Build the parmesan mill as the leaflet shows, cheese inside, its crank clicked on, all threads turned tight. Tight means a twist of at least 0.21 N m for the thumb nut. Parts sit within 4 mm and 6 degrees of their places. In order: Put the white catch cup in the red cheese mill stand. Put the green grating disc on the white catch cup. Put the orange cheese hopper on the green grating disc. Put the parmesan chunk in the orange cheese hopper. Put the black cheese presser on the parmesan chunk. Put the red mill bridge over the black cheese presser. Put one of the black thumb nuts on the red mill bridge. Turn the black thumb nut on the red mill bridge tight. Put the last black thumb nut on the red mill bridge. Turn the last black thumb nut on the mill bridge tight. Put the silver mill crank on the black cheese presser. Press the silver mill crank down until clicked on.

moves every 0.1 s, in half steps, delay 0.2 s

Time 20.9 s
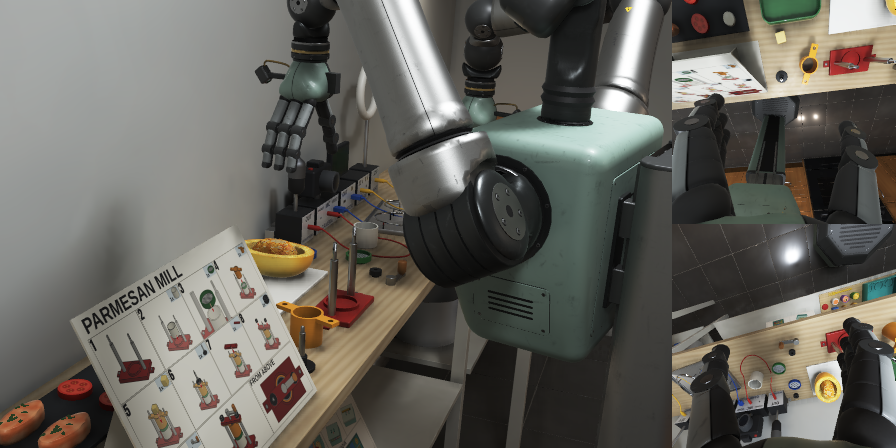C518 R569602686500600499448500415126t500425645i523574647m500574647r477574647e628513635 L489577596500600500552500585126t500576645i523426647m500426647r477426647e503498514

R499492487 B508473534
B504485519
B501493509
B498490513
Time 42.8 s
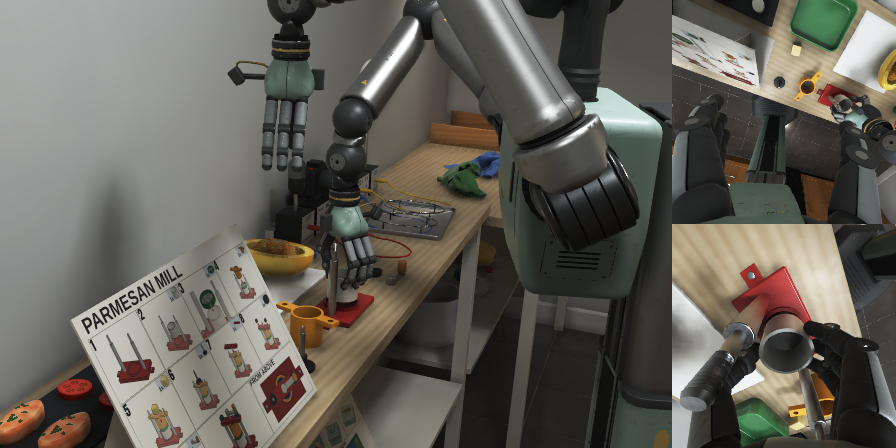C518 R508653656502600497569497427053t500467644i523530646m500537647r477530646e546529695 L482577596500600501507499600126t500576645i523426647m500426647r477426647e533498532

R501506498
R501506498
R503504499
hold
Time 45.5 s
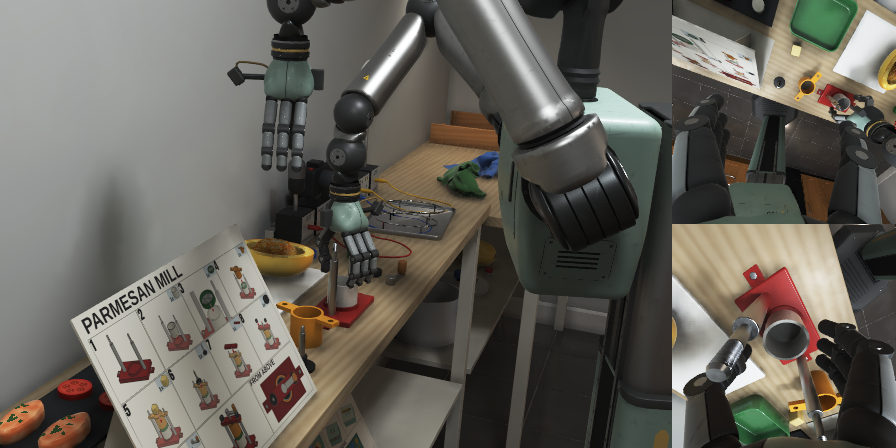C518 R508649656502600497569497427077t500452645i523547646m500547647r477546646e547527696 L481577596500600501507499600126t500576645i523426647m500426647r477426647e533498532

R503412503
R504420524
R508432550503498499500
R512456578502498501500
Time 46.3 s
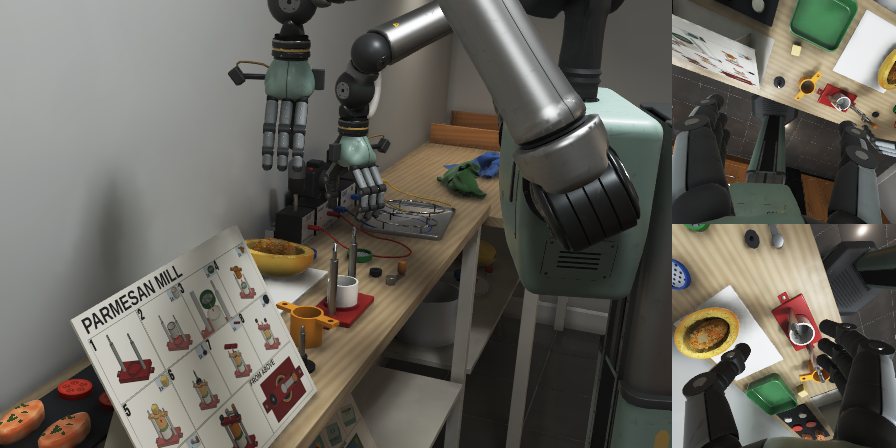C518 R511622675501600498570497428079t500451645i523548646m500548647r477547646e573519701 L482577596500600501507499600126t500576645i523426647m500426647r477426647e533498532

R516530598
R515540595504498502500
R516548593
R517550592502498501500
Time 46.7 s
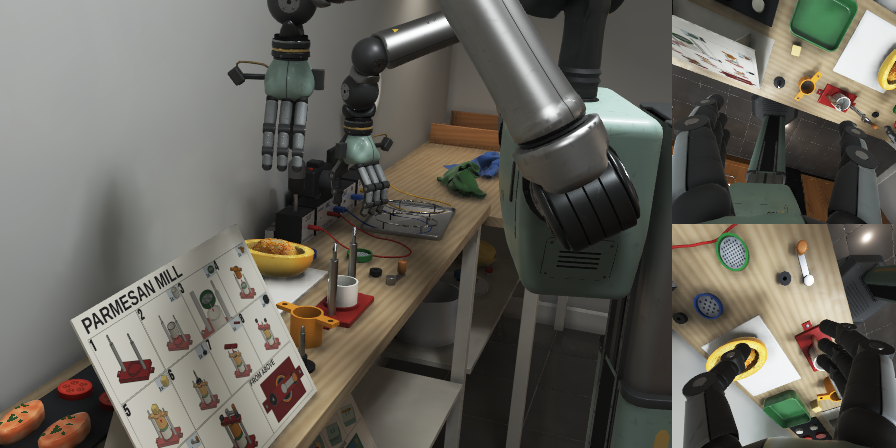C518 R514628698501600498571498429079t500451645i523548646m500548647r477547646e581525706 L482577595500600501507499600126t500576645i523426647m500426647r477426647e533498532

R515550591502496501500
R514550588
R515552582504498502500
R514560566
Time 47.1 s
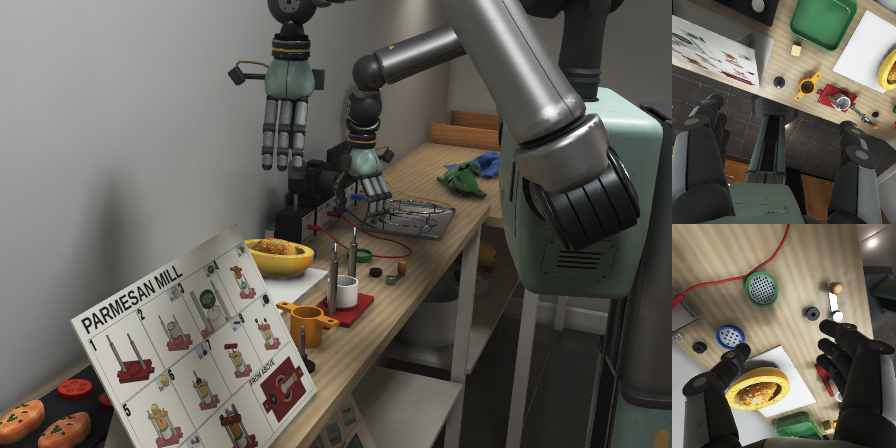C518 R517639719501600498572498431079t500451645i523548646m500548647r477547646e583532710 L482577596500600501507499600126t500576645i523426647m500426647r477426647e533498532

R510564544
R506558520
R504546506
R502524496
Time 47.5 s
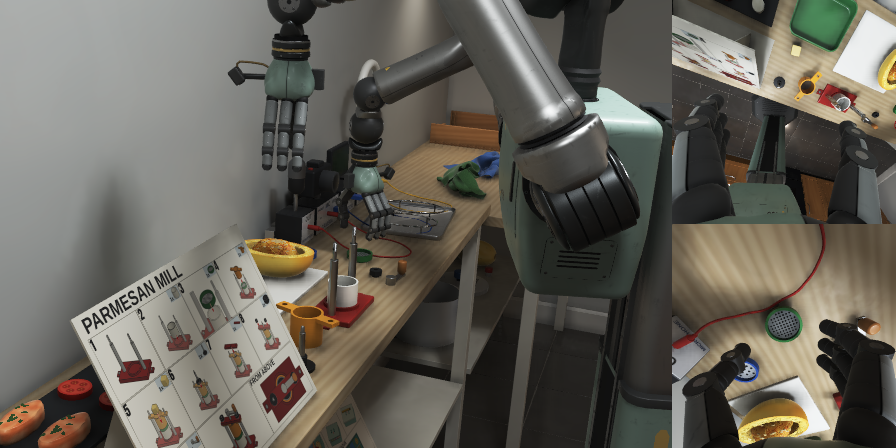C518 R520653732500600499573499431079t500451645i523548646m500548647r477547646e581540713 L482577596500600501507499600126t500576645i523426647m500426647r477426647e533498532

R502506496
hold
hold
hold
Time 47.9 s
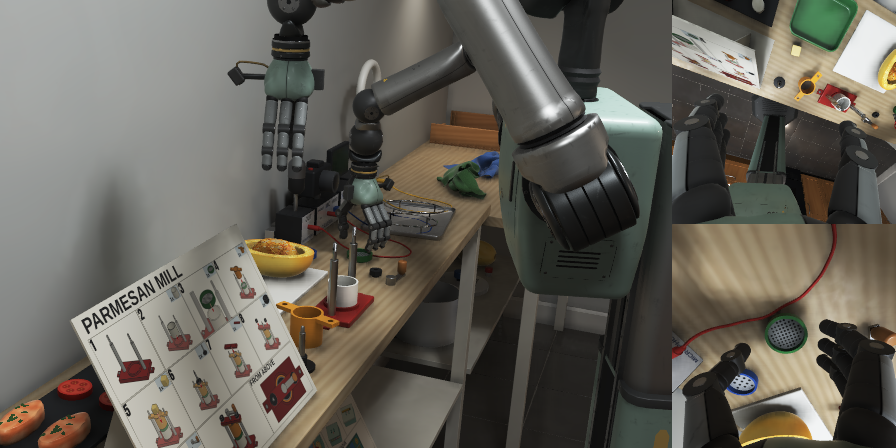C518 R520658732500600500573500431079t500451645i523548646m500548647r477547646e580544714 L482577596500600501507499600126t500576645i523426647m500426647r477426647e533498532

hold
R504508495
R505520494499500497500
R505528494
R504530495
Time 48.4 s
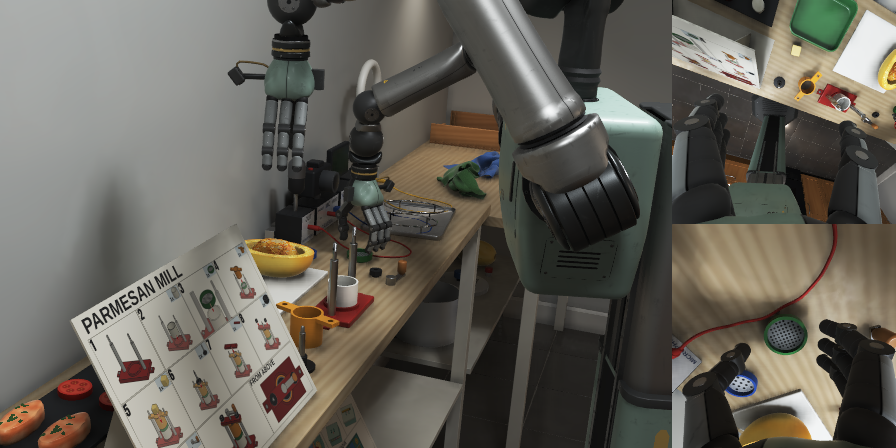C518 R520660732500600500573499431079t500451645i523548646m500548647r477547646e580545715 L482577596500600501507499600126t500576645i523426647m500426647r477426647e533498532

R503524497
R503516499
hold
R502498496
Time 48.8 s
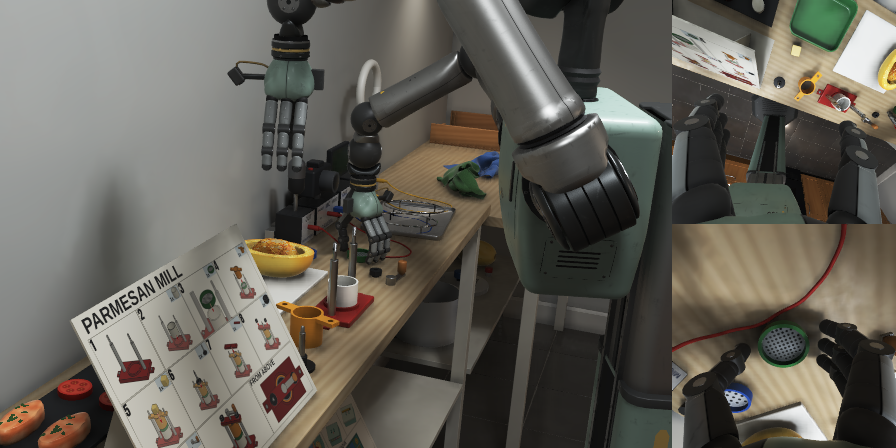C518 R520666732502600499573498431079t500451645i523548646m500548647r477547646e578549715 L482577596500600501507499600126t500576645i523426647m500426647r477426647e533498532

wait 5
R503496497
hold
hold
hold
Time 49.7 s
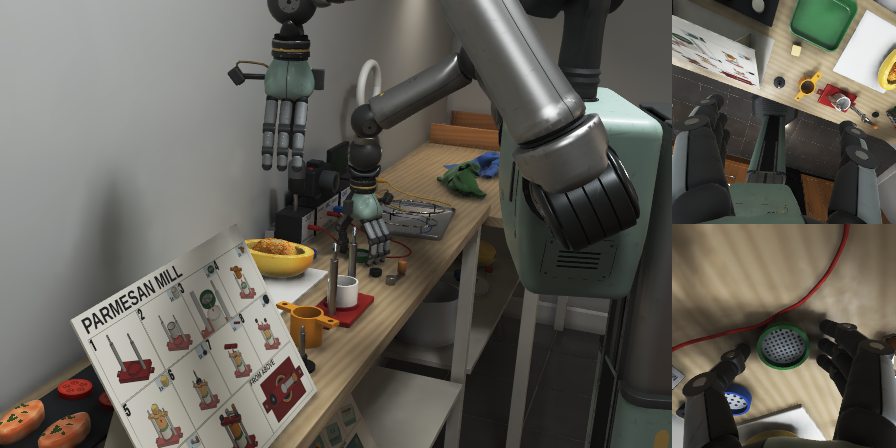C518 R520667732501600499573498432079t500451645i523548646m500548647r477547646e578550716 L482577596500600501507499600126t500576645i523426647m500426647r477426647e533498532

Rt500505500i500496500m500496500r500495500
R503498499t500508500i500492500m500493500r500492500
Rt500511500i500489500m500490500r500489500
R503498497t500510500i500489500m500489500r500489500
Rt500510500i500489500m500488500r500488500
Rt500510500i500494500m500490500r500495500
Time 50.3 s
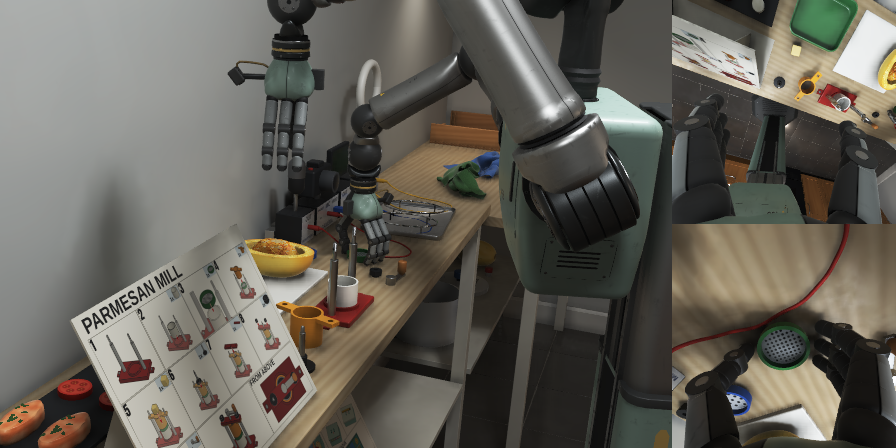C518 R520667732501600499573498432067t500457645i523541646m500542647r477540646e578550716 L482577596500600501507499600126t500576645i523426647m500426647r477426647e533498532

Rt500499500i500495500m500501500r500496500
Rt500501499i500500501m500499499r500500501
Rt500506499i500498500m500495499r500498500
Rt500513498i500495499m500491499r500495499
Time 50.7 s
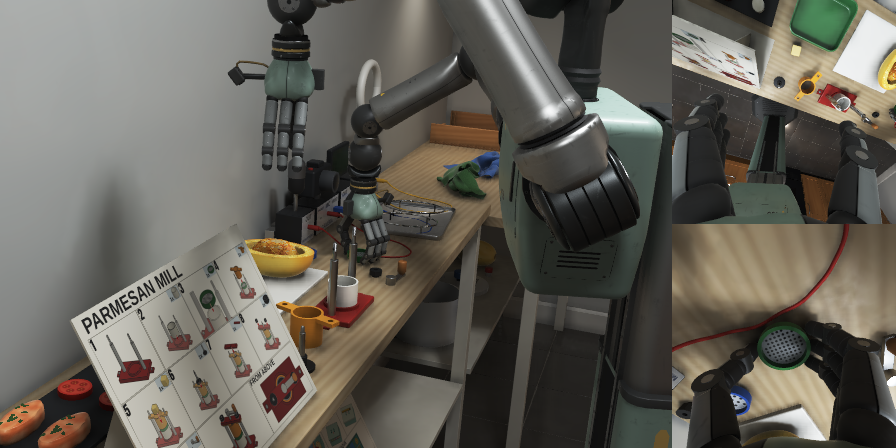C518 R520667732501600499573498432057t500462645i523531646m500537647r477531646e578550716 L482577596500600501507499600126t500576645i523426647m500426647r477426647e533498532

Rt500517497i500493499m500490499r500493499
Rt500515497i500494499m500489499r500494499
Rt500516497i500493499m500486498r500494499
hold
Rr500494499
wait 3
R503474497
R503448497
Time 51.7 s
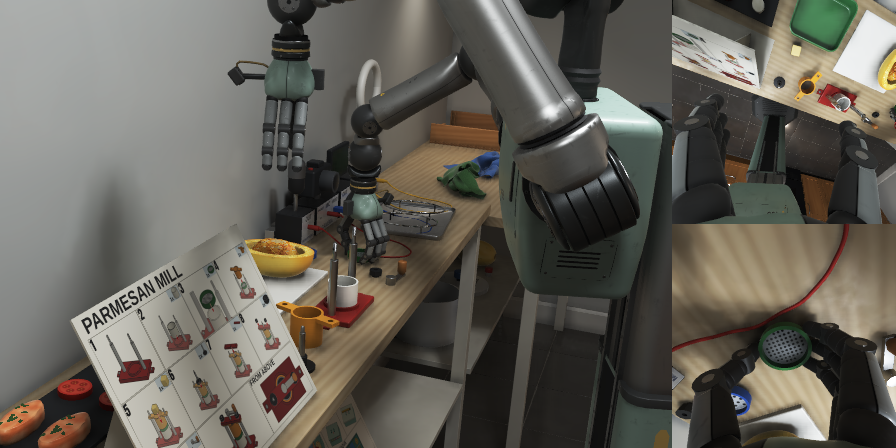C518 R520667732501600499573498432054t500465645i523530647m500537647r477528646e578550716 L482577596500600501507499600126t500576645i523426647m500426647r477426647e533498532

R501424494
R501412487
R498410466
R495416445
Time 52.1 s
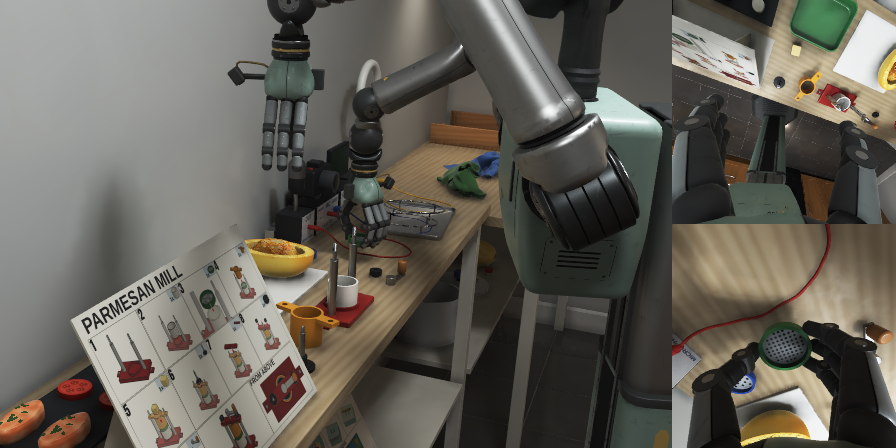C518 R520655731501600499573499431054t500465645i523530647m500537647r477528646e580544714 L482577596500600501507499600126t500576645i523426647m500426647r477426647e533498532

R492428423500502500500
R489440411e500464485
R487444404500502500500
R488444402
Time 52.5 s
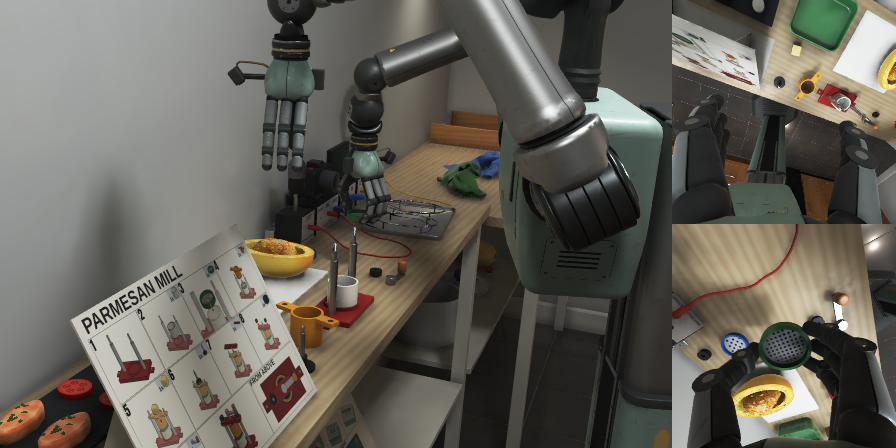C518 R518638718501600500572499431054t500465645i523530647m500537647r477528646e584533710 L482577596500600501507499600126t500576645i523426647m500426647r477426647e533498532

R488446402498502499500
R488450402
R487460399498502499500
R487470395498504499500
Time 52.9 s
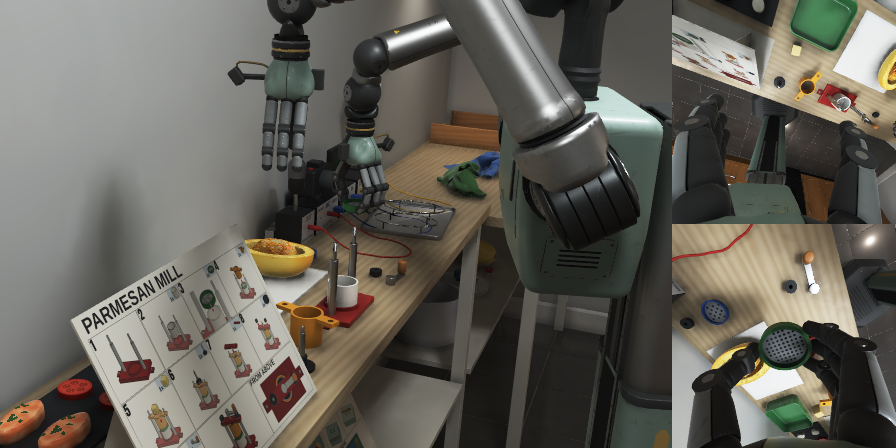C518 R515626696501600500571499430054t500465645i523530647m500537647r477528646e583526707 L482577596500600501507499600126t500576645i523426647m500426647r477426647e533498532

R487484390
R484496391499502502500
R486512397
R488528406497502501500
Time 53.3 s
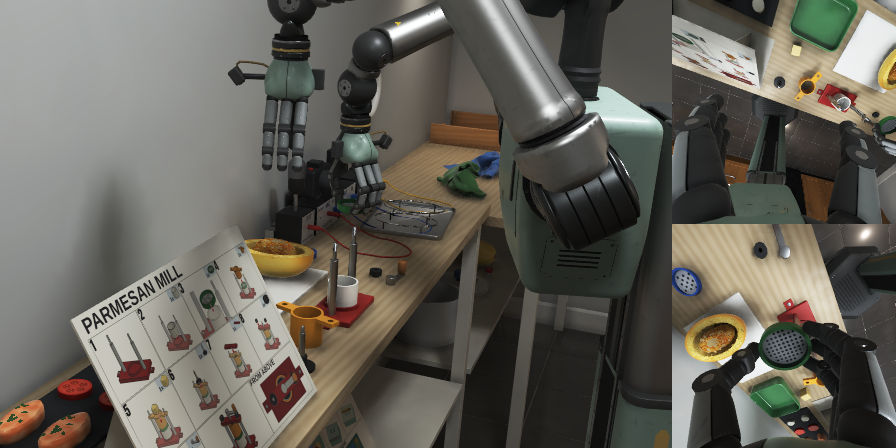C518 R511621674501600500570499428054t500465645i523530647m500537647r477528646e575520702 L482577596500600501507500600126t500576645i523426647m500426647r477426647e533498532

R492550437
R495568467
R500576487
R502574496
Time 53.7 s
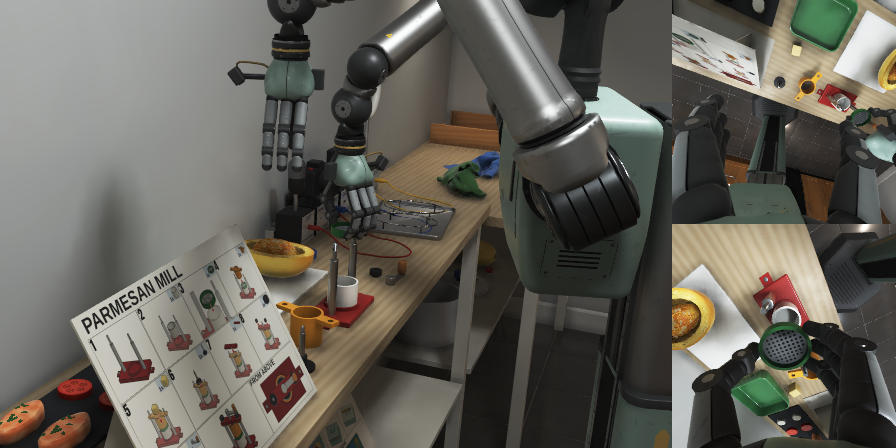C518 R509630657501600500569499427054t500465645i523530647m500537647r477528646e561517696 L482577595500600501507499600126t500576645i523426647m500426647r477426647e533498532

R503564499
R503550499
R503528499
hold
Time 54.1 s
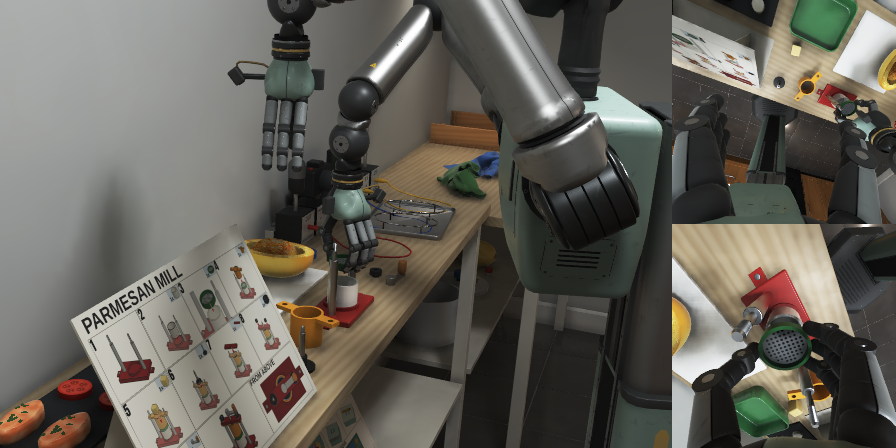C518 R509646656501600500569499428054t500465645i523530647m500537647r477528646e550524696 L482577596500600501507499600126t500576645i523426647m500426647r477426647e533498532

hold
R502496496
R502498496500502500500
R502502496
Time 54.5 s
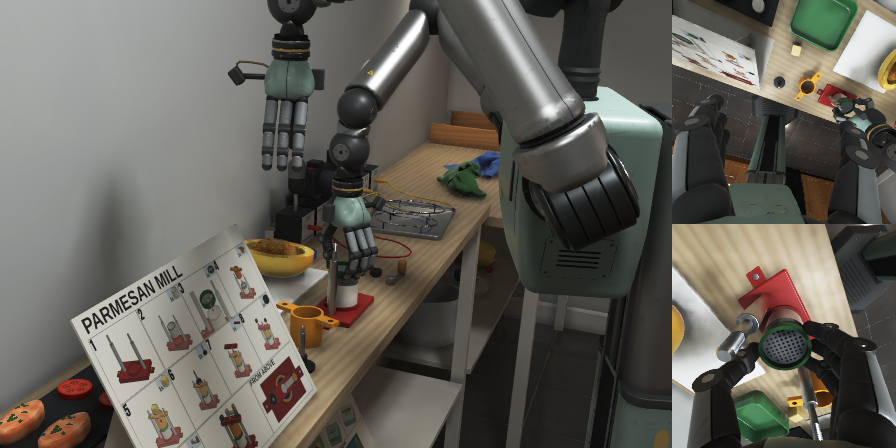C518 R509648656501600499569499428054t500465645i523530647m500537647r477528646e548526696 L482577596500600501507499600126t500576645i523426647m500426647r477426647e533498532

R502504496
R502506496
R501506498
R503506499
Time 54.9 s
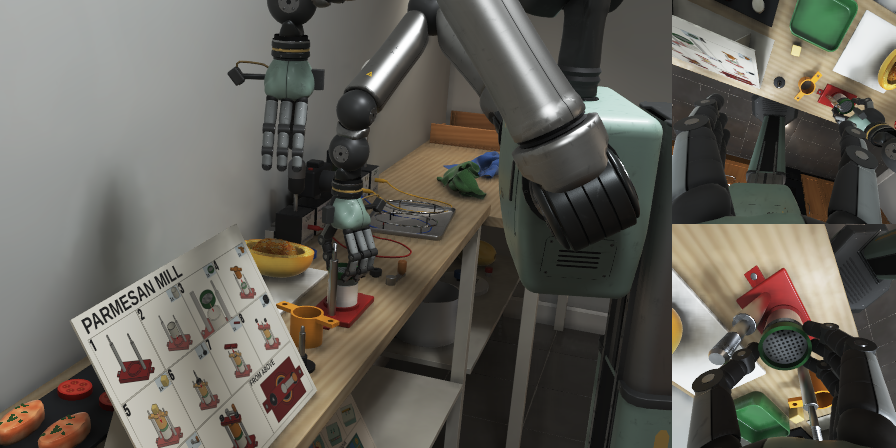C518 R509649656501600499568499427054t500465645i523530647m500537647r477528646e548526696 L482577596500600501507499600126t500576645i523426647m500426647r477426647e533498532

R503508497
R503508497
R501506498
hold
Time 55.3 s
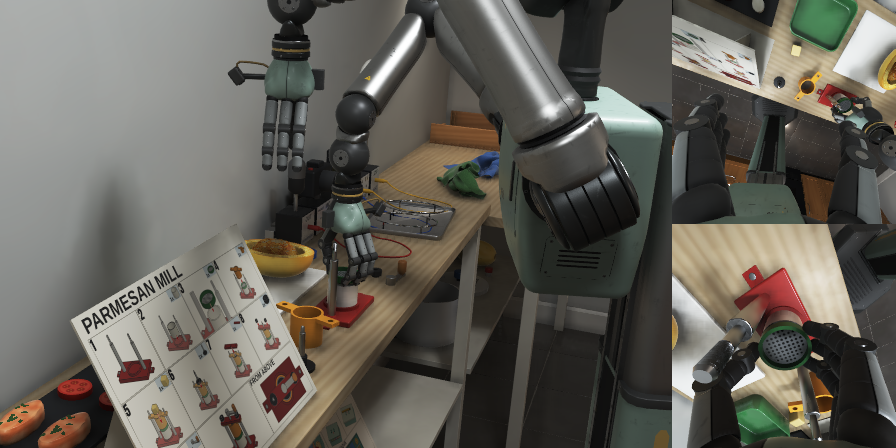C518 R509651656501600499568499427054t500465645i523530647m500537647r477528646e547527696 L482577596500600501507499600126t500576645i523426647m500426647r477426647e533498532

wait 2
Rt500508499i500496499m500493499r500497499
Rt500499500i500499500m500499500r500499500
Ri500501500m500501500r500501500
hold
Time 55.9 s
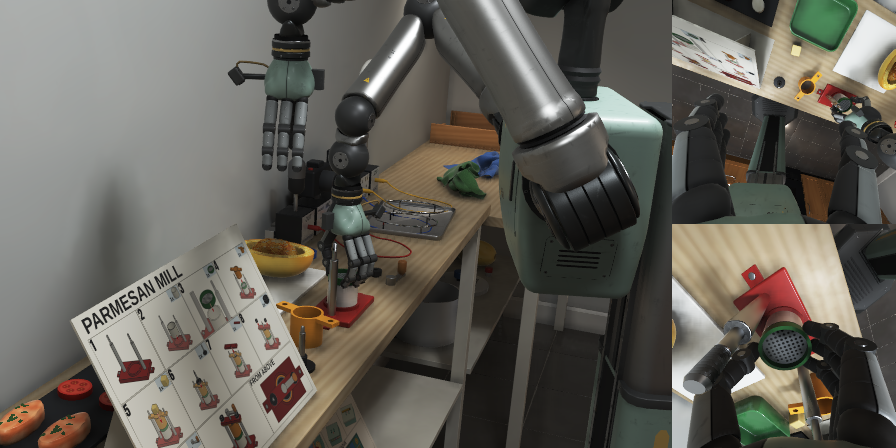C518 R509652656501600499568499427055t500464645i523530647m500537647r477528646e546528696 L482577596500600501507499600126t500576645i523426647m500426647r477426647e533498532

Rt500500499i500502500m500501500r500502500
Rt500499500i500502500m500501500r500502500
Rt500496500i500506500m500505500r500506500
Rt500492500i500511500m500509500r500512500
Rt500491500i500512500m500509500r500513500
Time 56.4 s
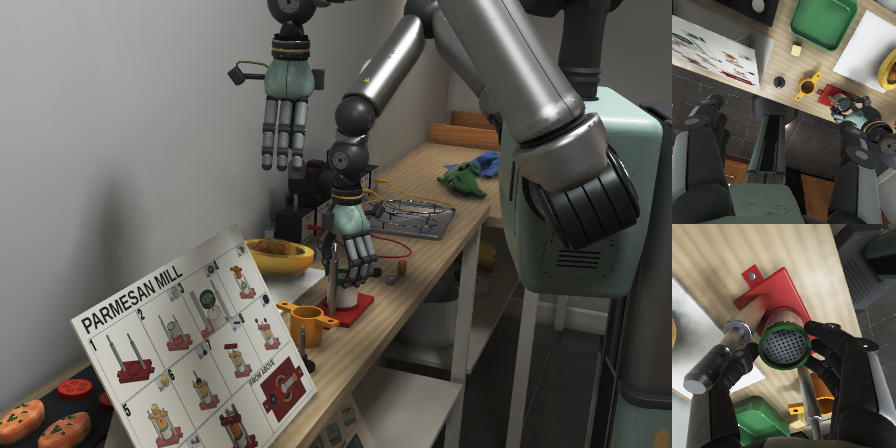C518 R509652656501600499568499427059t500462645i523532647m500539647r477530646e546528696 L482577596500600501507499600126t500576645i523426647m500426647r477426647e533498532

Rt500494500m500505500
Rm500501500r500505500
Rm500498500
hold
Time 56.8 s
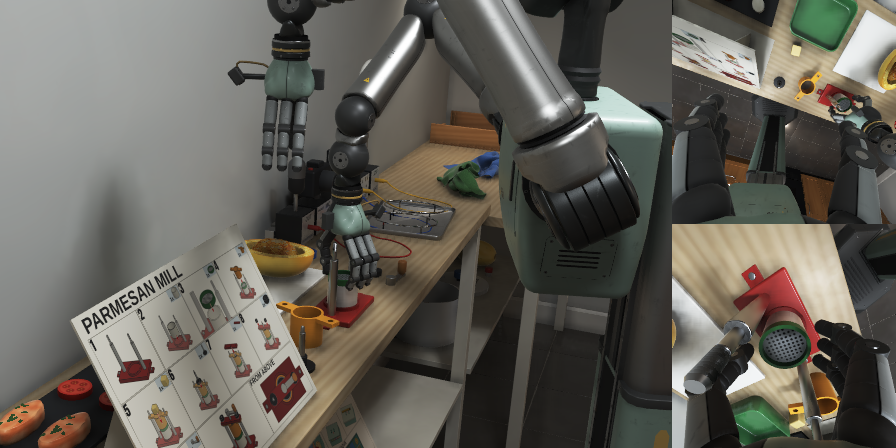C518 R509652656501600499568499427075t500454645i523544647m500547647r477543646e546528696 L482577596500600501507499600126t500576645i523426647m500426647r477426647e533498532

hold
R503476497t500497500i500503500m500501500r500503500
R503450499
R502428496
R503414499500498500500
R505408504500492500500
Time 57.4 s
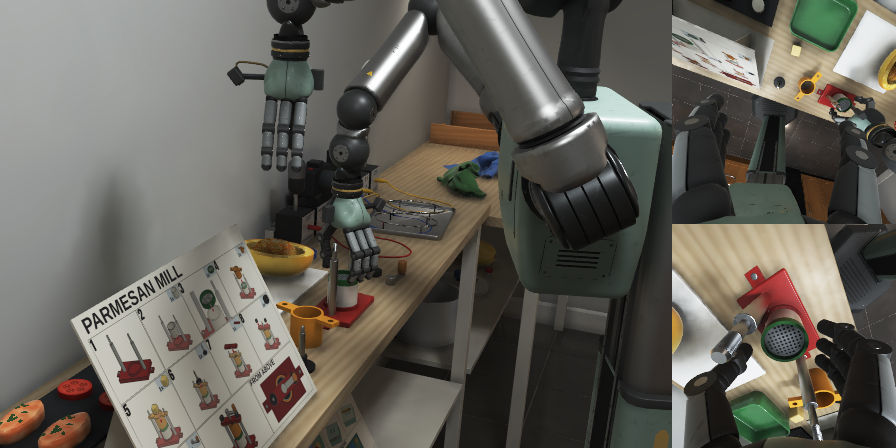C518 R509647656501600499568499427076t500453645i523546647m500546647r477546646e549525696 L481577596500600501507499600126t500576645i523426647m500426647r477426647e533498532

R508414515500484500500
R516434541500464500500
R522454566500442500500
R527476579500430500500
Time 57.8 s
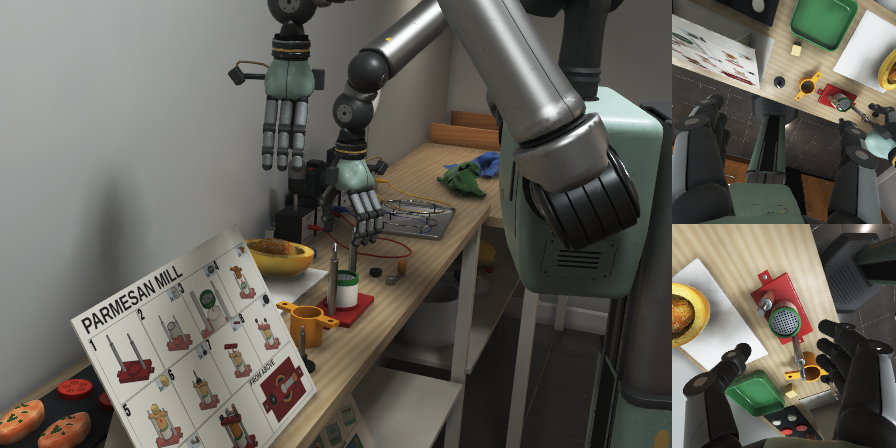C518 R509628658500600499573499431077t500452645i523547647m500546647r477546646e562517696 L482577595500600501507499600126t500576645i523426647m500426647r477426647e533498532

R530490582502426501500
R531496581502426501500
R530496578502428501500
R524496562502442501500
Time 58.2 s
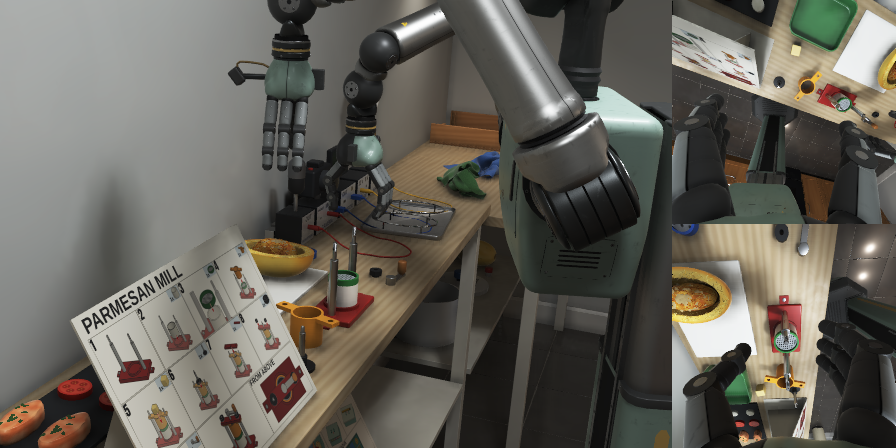C518 R515621674501600498596499474077t500452645i523547647m500546647r477546646e578519702 L482577596500600501507499600126t500576645i523426647m500426647r477426647e533498532

R518498542502460501500
R510498522502478501500
hold
hold
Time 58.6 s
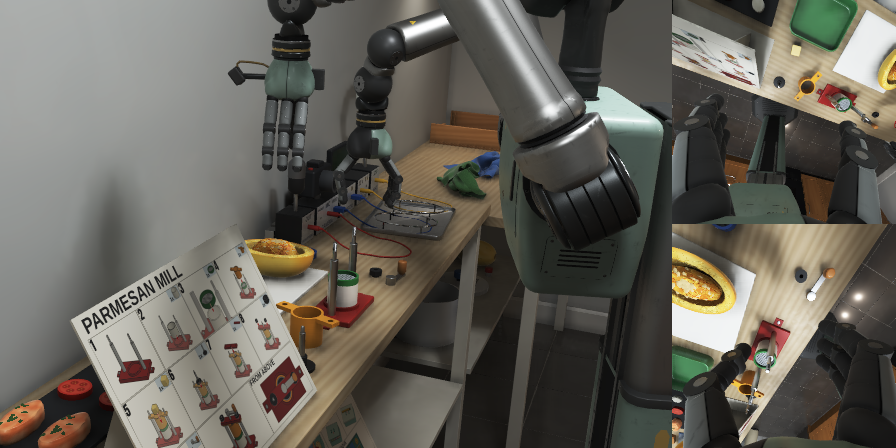C518 R520621688501600498599500517077t500452645i523547647m500546647r477546646e588521704 L482577596500600501507499600126t500576645i523426647m500426647r477426647e533498532

hold
hold
hold
B502505500
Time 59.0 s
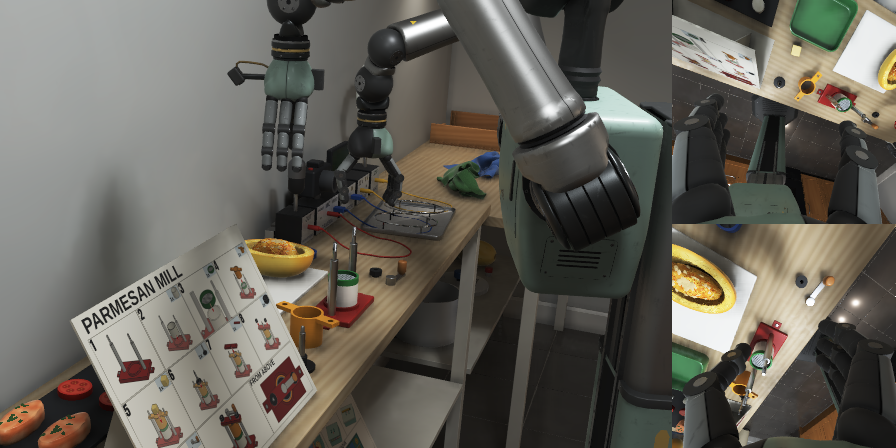C518 R520621689501600498598500520077t500452645i523547647m500546647r477546646e588521704 L481577595500600501507499600126t500576645i523426647m500426647r477426647e533498532

B504514500
B507524500
B511533500
B514542500
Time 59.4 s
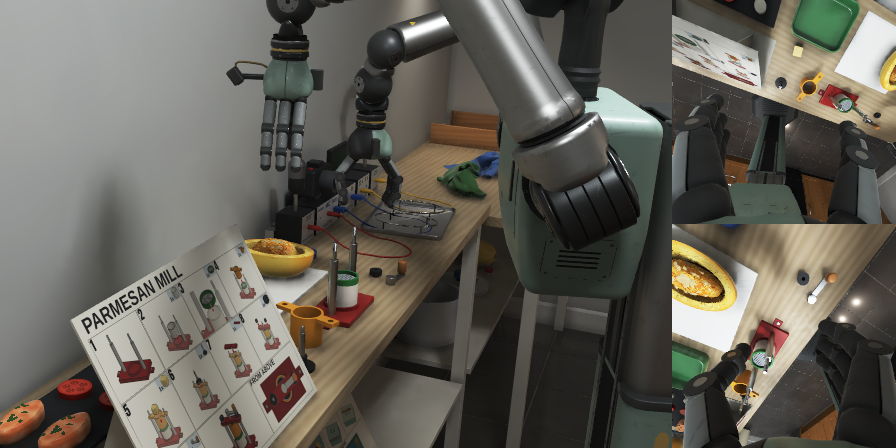C518 R519622686500600498598500520077t500452645i523547647m500546647r477546646e587521701 L481577593500600500507500600126t500576645i523426647m500426647r477426647e532498529

B515549500
B517555500
B519559500
B520562500
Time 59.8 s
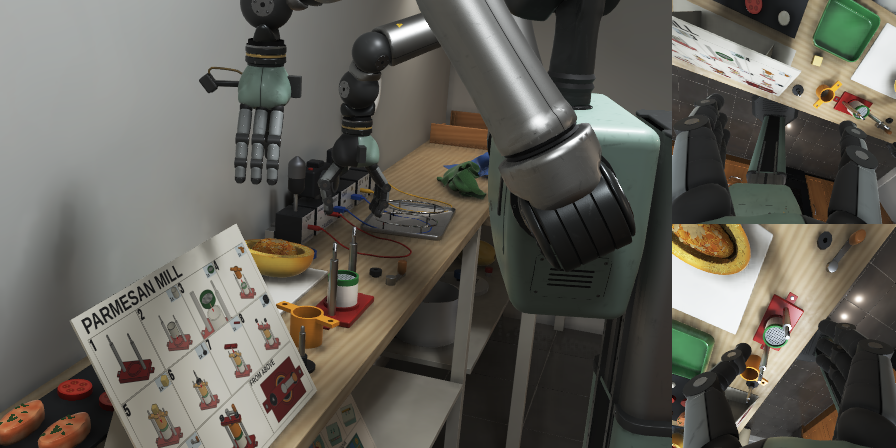C518 R511621666501600499598500520077t500452645i523547647m500546647r477546646e580521684 L472577572500600501507499600126t500576645i523426647m500426647r477426647e525498511

B520563500
B520563500
B519561501
B518558501
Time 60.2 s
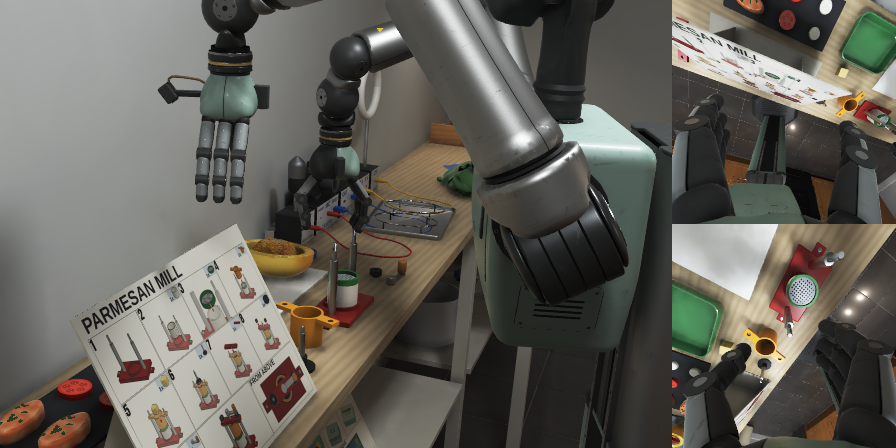C518 R500621639501600499598500520077t500452645i523547647m500546647r477546646e570521658 L462577546500600501507499600126t500576645i523426647m500426647r477426647e514498486

B517553500
B515546500
B512539500
B510531500
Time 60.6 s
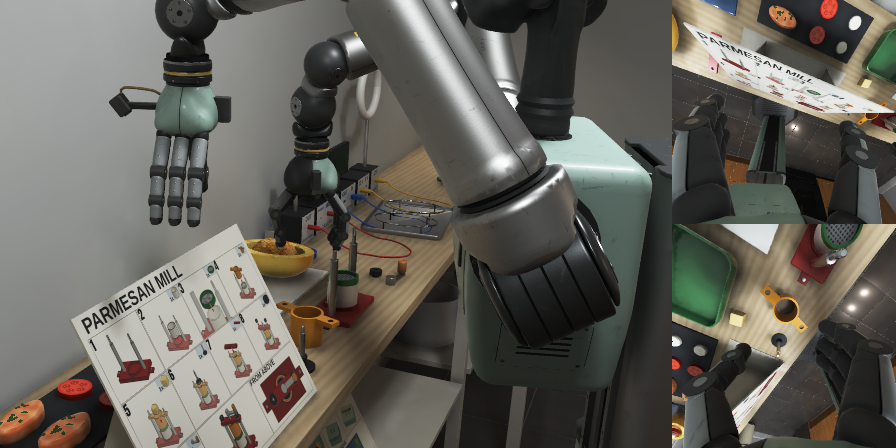C518 R491621615501600499598500520077t500452645i523547647m500546647r477546646e560521633 L452577521500600501507499600126t500576645i523426647m500426647r477426647e504498461

B507521500
B504512500
hold
hold
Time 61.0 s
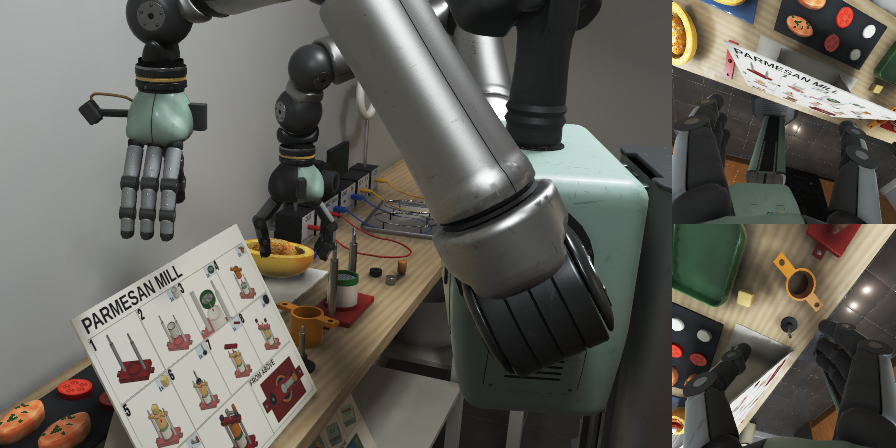C518 R486621603501600499598499520077t500452645i523547647m500546647r477546646e554521619 L447577509500600501507499600126t500576645i523426647m500426647r477426647e499498447

hold
hold
hold
hold
